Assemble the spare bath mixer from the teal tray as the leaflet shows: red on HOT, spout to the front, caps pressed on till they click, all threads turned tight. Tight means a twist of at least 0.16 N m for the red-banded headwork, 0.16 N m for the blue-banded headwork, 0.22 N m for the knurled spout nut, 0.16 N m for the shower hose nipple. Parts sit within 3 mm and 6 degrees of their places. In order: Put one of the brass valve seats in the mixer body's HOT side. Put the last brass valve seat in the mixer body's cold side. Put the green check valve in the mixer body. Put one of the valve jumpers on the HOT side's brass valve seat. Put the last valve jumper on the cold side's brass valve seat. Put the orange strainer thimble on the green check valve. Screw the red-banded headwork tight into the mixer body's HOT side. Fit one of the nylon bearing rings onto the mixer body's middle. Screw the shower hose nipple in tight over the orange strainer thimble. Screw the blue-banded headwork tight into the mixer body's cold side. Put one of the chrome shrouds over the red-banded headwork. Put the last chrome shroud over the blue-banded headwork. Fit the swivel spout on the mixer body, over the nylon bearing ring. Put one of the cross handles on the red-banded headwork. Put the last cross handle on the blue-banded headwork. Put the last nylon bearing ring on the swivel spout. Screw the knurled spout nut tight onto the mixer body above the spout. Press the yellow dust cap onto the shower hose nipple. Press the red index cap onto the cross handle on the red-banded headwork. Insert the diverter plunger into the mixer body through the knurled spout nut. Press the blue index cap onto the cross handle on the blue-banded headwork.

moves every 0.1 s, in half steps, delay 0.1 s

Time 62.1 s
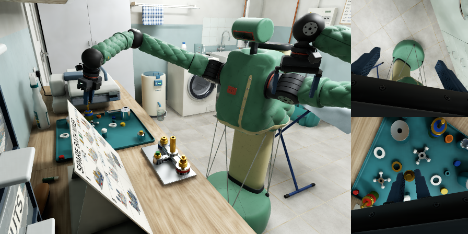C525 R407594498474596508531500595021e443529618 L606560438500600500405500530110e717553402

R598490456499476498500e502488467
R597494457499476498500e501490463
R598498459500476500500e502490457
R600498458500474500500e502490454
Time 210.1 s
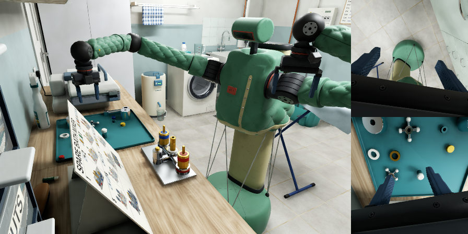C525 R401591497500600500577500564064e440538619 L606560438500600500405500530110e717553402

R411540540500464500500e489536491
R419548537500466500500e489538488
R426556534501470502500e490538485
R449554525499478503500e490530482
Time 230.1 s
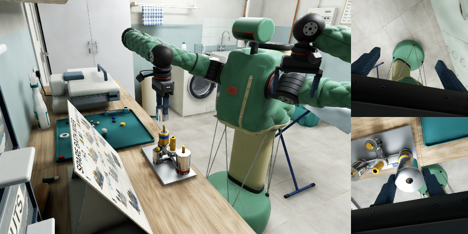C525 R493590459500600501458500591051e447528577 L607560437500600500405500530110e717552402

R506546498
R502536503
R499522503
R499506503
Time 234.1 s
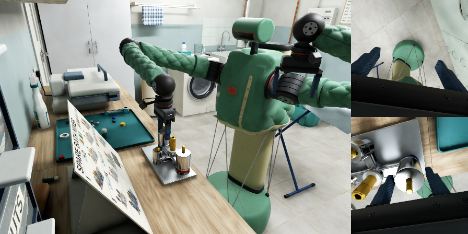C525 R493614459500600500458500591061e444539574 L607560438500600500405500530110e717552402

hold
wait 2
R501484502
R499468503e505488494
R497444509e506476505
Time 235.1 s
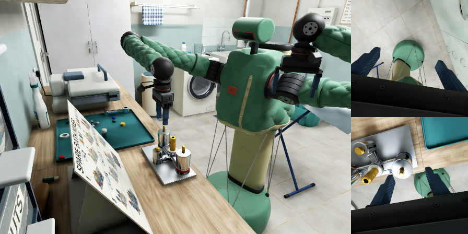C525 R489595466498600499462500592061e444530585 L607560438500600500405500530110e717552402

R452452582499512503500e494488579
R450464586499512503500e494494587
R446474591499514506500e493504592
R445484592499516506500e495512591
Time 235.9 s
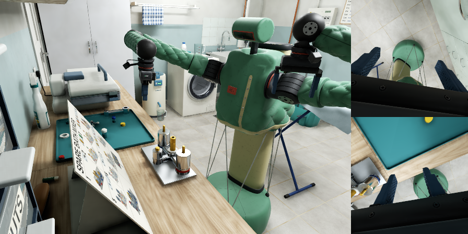C525 R465587504491600498481500598052e443533628 L606560438500600500405500530110e717552402

R447510593501514504500e508532589
R446516594501514504500e512536587
R446518591499514506500e514540583
R446522591499514506500e517542581
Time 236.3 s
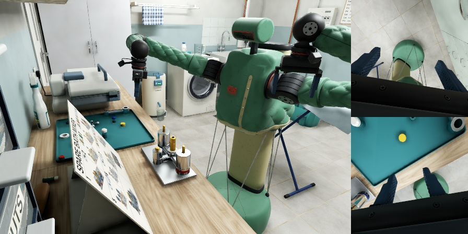C525 R454590523488599498492501600052e446541649 L606560438500600500405500530110e717553402

R447528593502514506500e520544581
R450530589502514506500e521546576
R450536586501514504500e523548572
R454542581501514504500e524546566
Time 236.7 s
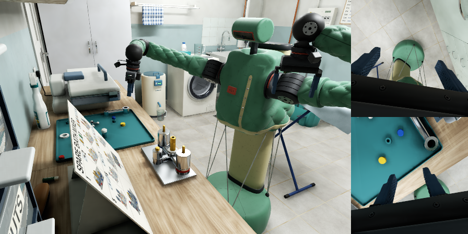C525 R442597542484599500503500600052e451551668 L606560438500600500405500530110e717553402

R458546573501512504500
R468546556501508504500
R477544540502506503500
R489532522501504502500
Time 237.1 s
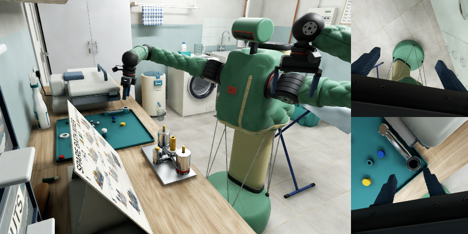C525 R434608555482598502510500600052e456560679 L606560438500600500405500530110e717553402

R497520509
R501508502
hold
R503498501
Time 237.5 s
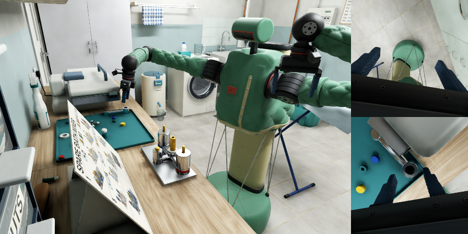C525 R434611556481598502510500599052e456561681 L606560438500600500405500530110e717553402

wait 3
R502496499
R503496498
hold
hold
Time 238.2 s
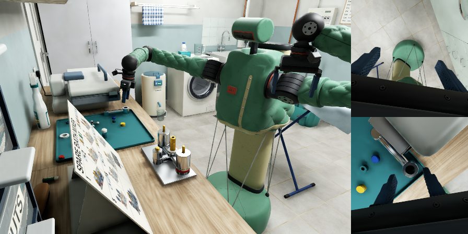C525 R434611556481598502510500599052e456561680 L606560438500600500405500530110e717553402

hold
R503510501
R503522501
R501538502
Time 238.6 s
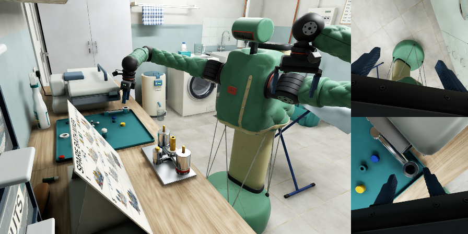C525 R434614556481598502510500599052e456562680 L606560438500600500405500530110e717553402

R501550502
R501550502e494506492
R501538502e495500493
R503524501
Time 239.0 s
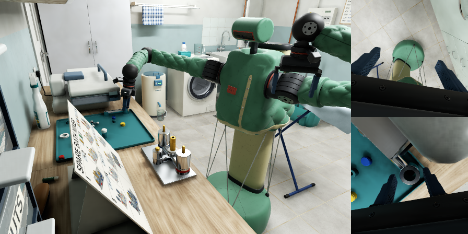C525 R434624556481598502511500599052e456564680 L606560438500600500405500530110e717552402

R503514501
R503506501
hold
hold
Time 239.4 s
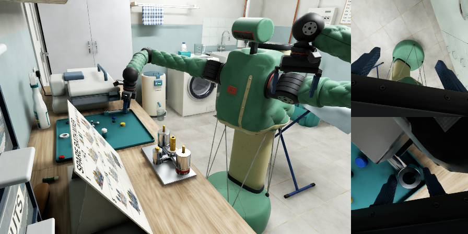C525 R434627556481598502510500599052e455564680 L606560438500600500405500530110e717553402

R501496502500500500460
R501496502500500500460
R503498501500500500460
R503498501500500500490
R503498501500500500490
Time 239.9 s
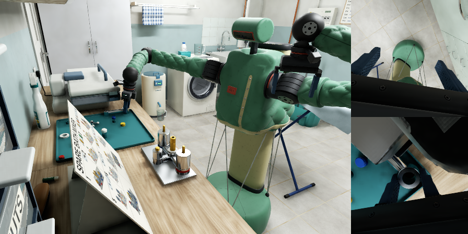C525 R434627556481598502510500599040e455564680 L606560438500600500405500530110e717553402

R501498502500500500490
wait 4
R502486499
R504470495500504500500
R510454486498512501500
R517442476499520503500
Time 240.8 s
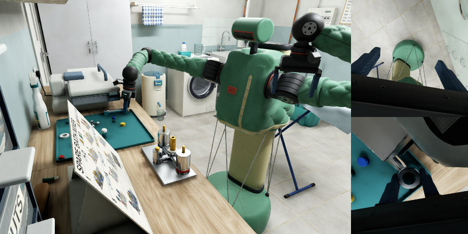C525 R434623555482598503513500599040e455563679 L606560438500600500405500530110e717553402

R525444463501528502500
R529448453500536500500e471452437
R529458451498538501500
R529462451499538503500
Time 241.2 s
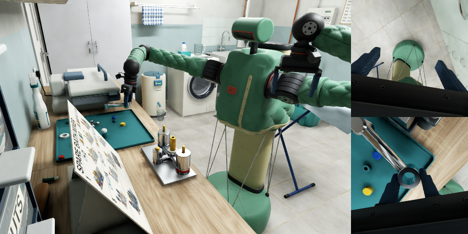C525 R439612546483598507535500594040e450554667 L606560438500600500405500530110e717552402

R530468452500538500500
R530470455500538500500
R530472455500538500500
R530474452498538501500e484462431
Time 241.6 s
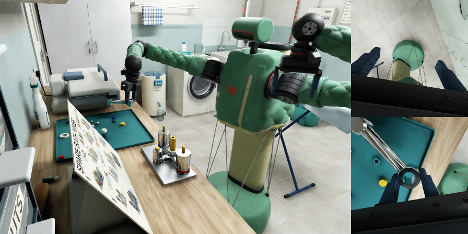C525 R446606536486598512561499579040e445547654 L606560438500600500405500530110e717552402

R530476452499536503500
R532476451501536502500
R530478452500536500500
R530480452498538501500
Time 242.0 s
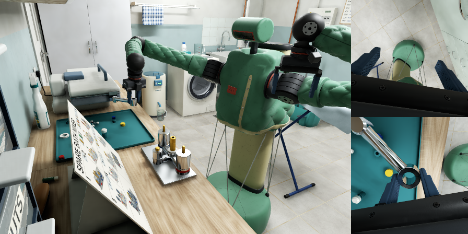C525 R452602525489598516581499559040e443540640 L606560438500600500405500530110e717552402

R530482455498538501500
R530482455500538500500e496470435
R530482452500538500500
R529482453501536502500
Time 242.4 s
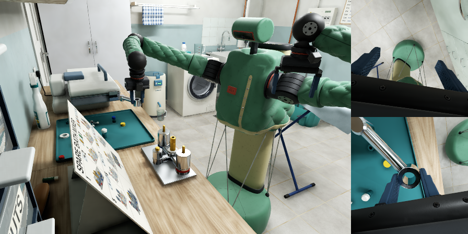C525 R459599514494598518595500533040e442534628 L606560438500600500405500530110e717553402

R530482452501538502500
R530484452498538501500
R530486452498538501500e501482438
R530486455500536500500e504478439
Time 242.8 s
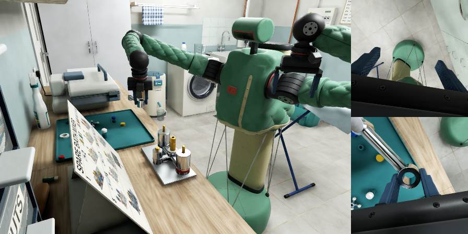C525 R466596503499598519600500504040e442530615 L607560437500600500405500530110e717552402

R529486453500536500500e505480438
R530486452500538500500e507482439
R529488453500538500500
R529488453500536500500
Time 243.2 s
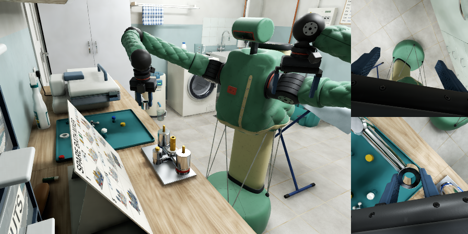C525 R472593492505598518597500475040e444525604 L607560437500600500405500530110e717552402

R529488453500536500500
R530490452500538500500
R530490452500538500500e512484443
R529490453500538500500e514482444
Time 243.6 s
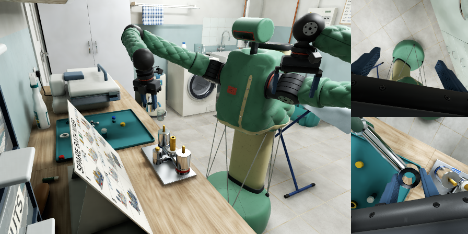C525 R479592481510598516586500448040e446521594 L606560438500600500405500530110e717552402

R529490453500536500500
R529494453500536500500
R530494452500538500500
R529494453500538500500
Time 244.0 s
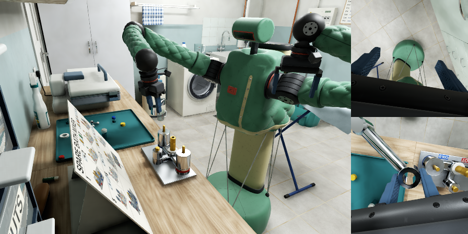C525 R485591470514598513567500426040e449518584 L607560437500600500405500530110e717552402

R529494453500538500500
R529496451500538500500
R529498451500538500500e522488444
R529498451500538500500e523488445
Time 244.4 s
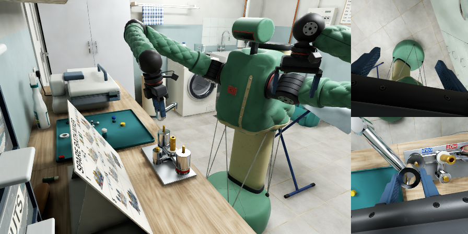C525 R492591459517598508543500410040e453515575 L607560438500600500405500530110e717552402

R529500451500538500500e521492446
R529502453500536500500e520494447
R527506455500536500500e521496446
R525512456500534500500e520500447
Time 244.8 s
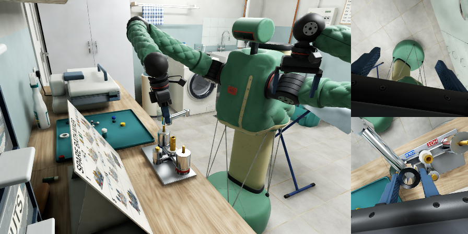C525 R498592447518598503516500401040e458511565 L607560437500600500405500530110e717552402

R523516462499530498500e517504451
R518518470499524498500
R511520485500514500500
R505518494500506500500
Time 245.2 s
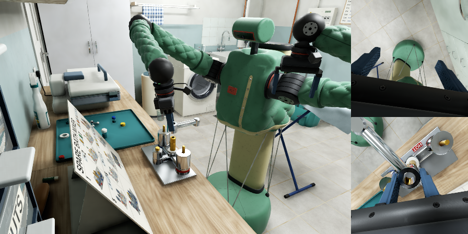C525 R502597439519598499495500400040e462511559 L607560437500600500405500530110e717552402

hold
R501498504
R501494504499500498500
hold
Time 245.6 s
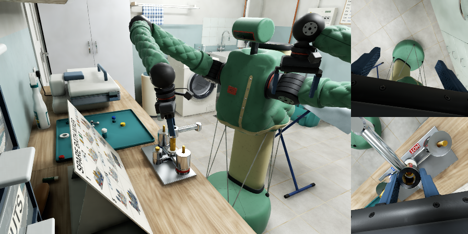C525 R503599438518598499493500400040e461511558 L606560438500600500405500530110e717552402

R499496503
R499502503
R501506504
R501504504
